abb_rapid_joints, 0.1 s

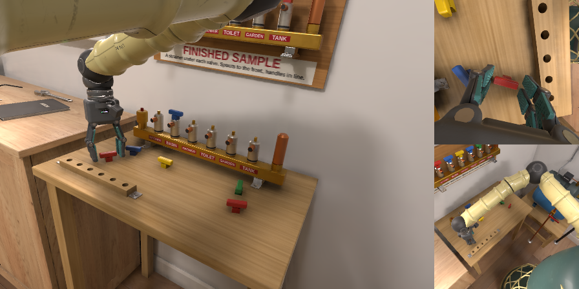R joints 102 -6 68 94 103 74 17, 563 284 788, -2 -13 -99, -98 21 -1, 59. Torso joints 560. Camera 283 -379 1131, 68 61 -40, 70 -71 9
MoveAbsJ [102.1,-6.2,68.2,94.1,103.3,73.6,16.8], vmax, fine, tool0;
g_MoveTo 58.7;
Set_torso [559.5];

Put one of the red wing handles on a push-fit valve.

MoveAbsJ [102.0,-6.2,68.1,94.1,103.1,73.5,16.5], vmax, fine, tool0;
g_MoveTo 37.7;
